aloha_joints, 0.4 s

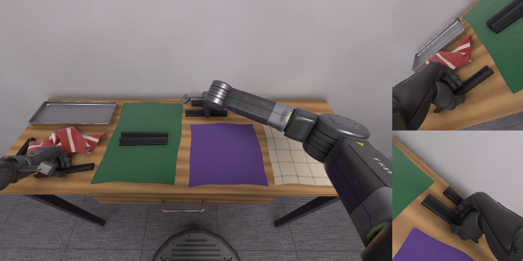R joints 69 19 -81 77 34 -64 61, 606 -43 836, 5 0 -100, 100 8 5, 19, tips 15 29 124, 20 63 125, 4 63 125, -12 61 122, -28 60 109. L joints -26 50 26 122 46 -65 16, 344 443 835, 0 0 -100, -100 -9 0, 19, tips 16 -28 124, 21 -63 125, 4 -62 125, -12 -60 121, -28 -59 109. Torso joints 294. Base. Head 0 50. Camera 87 2 1378, 61 0 -79, 0 -100 0
[-0.460, 0.881, 0.451, 2.125, 0.803, -1.127, 0.286, 0.20, 0.016, -0.028, 0.124, 0.021, -0.063, 0.125, 0.004, -0.062, 0.125, -0.012, -0.060, 0.121, -0.028, -0.059, 0.109, 1.208, 0.328, -1.411, 1.339, 0.599, -1.117, 1.072, 0.20, 0.015, 0.029, 0.124, 0.020, 0.063, 0.125, 0.004, 0.063, 0.125, -0.012, 0.061, 0.122, -0.028, 0.060, 0.109, 0.294, 0.000, 0.000, 0.000, 0.000, 0.872]

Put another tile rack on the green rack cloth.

[-0.464, 0.884, 0.463, 2.133, 0.810, -1.136, 0.288, 0.04, 0.015, -0.044, 0.119, 0.020, -0.053, 0.122, 0.004, -0.058, 0.124, -0.012, -0.057, 0.120, -0.028, -0.059, 0.109, 1.215, 0.328, -1.426, 1.335, 0.604, -1.109, 1.081, 0.04, 0.016, 0.045, 0.120, 0.020, 0.055, 0.123, 0.004, 0.059, 0.124, -0.012, 0.059, 0.121, -0.028, 0.061, 0.109, 0.294, 0.000, 0.000, 0.000, 0.001, 0.872]
